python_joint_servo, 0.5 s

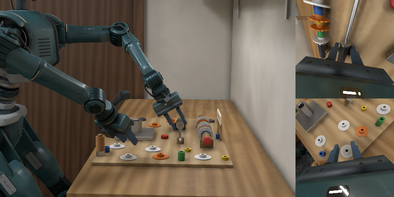R joints 92 74 -125 108 -59 20 -53, 453 -264 74, 40 58 -71, 82 -57 0, 37. L joints 93 9 -129 72 -111 51 -9, 614 98 40, 49 14 -86, -87 1 -49, 37. Torso joints 360. Base. Camera 608 -1625 453, -7 98 -18, 100 7 0
right.servo_j([1.613, 1.288, -2.179, 1.883, -1.037, 0.352, -0.921])
right.gripper.move(0.037)
left.servo_j([1.620, 0.166, -2.253, 1.257, -1.940, 0.895, -0.155])
left.gripper.move(0.037)
torso.move(0.360)
base.move(0.000, 0.000, 0.000)

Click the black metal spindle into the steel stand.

right.servo_j([1.616, 1.289, -2.179, 1.884, -1.038, 0.354, -0.918])
left.servo_j([1.601, 0.179, -2.211, 1.250, -1.960, 0.920, -0.176])
left.gripper.move(0.000)
torso.move(0.359)
